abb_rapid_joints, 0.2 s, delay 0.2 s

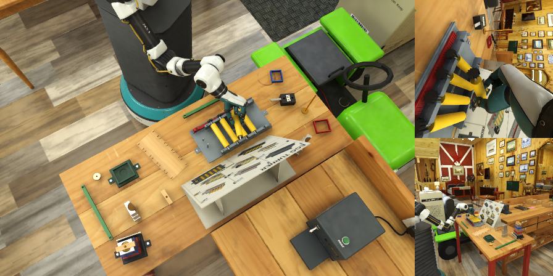R joints 41 8 98 7 -78 -58, 656 -308 94, 47 -51 -72, 73 68 -1, 9, tips 15 30 124, 15 63 125, 7 45 63, -10 42 56, -22 41 51. Torso joints 272. Base. Camera 817 -847 1315, -17 32 -93, 84 54 3
MoveAbsJ [41.1,7.5,97.8,7.2,-78.4,-57.9], vmax, fine, tool0;
g_MoveTo 8.6;
Set_thumb [15.0,30.1,124.0];
Set_index [15.2,62.9,125.0];
Set_middle [6.9,44.5,62.8];
Set_ring [-9.7,41.7,56.4];
Set_little [-21.6,41.3,51.1];
Set_torso [271.9];
Set_base [0.0,0.0,0.0];

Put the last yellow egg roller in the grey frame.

MoveAbsJ [44.3,1.8,91.0,18.2,-76.5,-74.2], vmax, fine, tool0;
g_MoveTo 0.0;
Set_thumb [15.9,43.6,119.5];
Set_index [17.2,49.1,120.3];
Set_middle [6.9,44.4,62.8];
Set_ring [-10.7,43.2,55.6];
Set_little [-21.2,41.2,51.0];
